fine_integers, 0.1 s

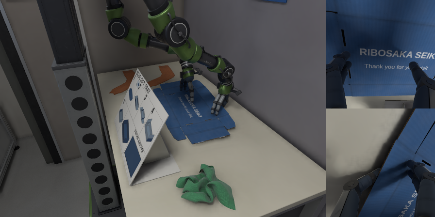R 553 -121 17, -18 -10 -98, -85 -49 21, 50, tips 0 -3 142, 12 62 148, -12 66 148. L 420 20 64, 0 0 -100, -5 -100 0, 125, tips 0 71 146, 12 -71 147, -12 -71 147. Base. Camera -3 -937 625, 24 81 -53, 95 -30 -4
55307,-12094,1681,25636,-14750,-1536,5028,0,-313,14216,1151,6239,14778,-1152,6611,14796,41984,2008,6388,31395,-719,29,12477,0,7114,14559,1152,-7094,14688,-1151,-7052,14697,0,0,0

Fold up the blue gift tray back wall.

55319,-12089,1642,25746,-14774,-1475,3574,0,80,14012,1152,5630,14907,-1151,6495,14842,41908,607,4941,31380,-715,0,12459,0,7166,14579,1151,-7085,14695,-1152,-7043,14705,1,3,2
